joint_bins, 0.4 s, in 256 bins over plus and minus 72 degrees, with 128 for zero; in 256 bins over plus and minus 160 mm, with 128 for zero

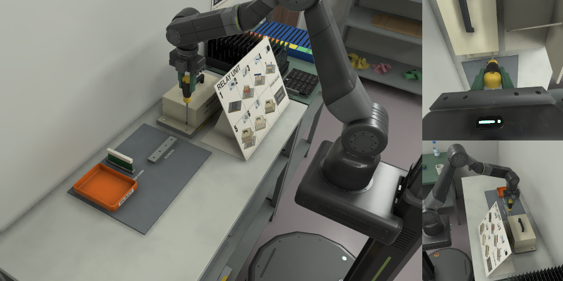R joints -8 43 71 0 66 100, 631 19 221, 0 0 -100, -100 3 0, 31. Torso joints 527. Base. Camera 74 901 934, 34 -66 -68, -87 -50 5

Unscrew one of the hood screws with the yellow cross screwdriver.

128 128 128 128 128 126 51 128 128 128 128
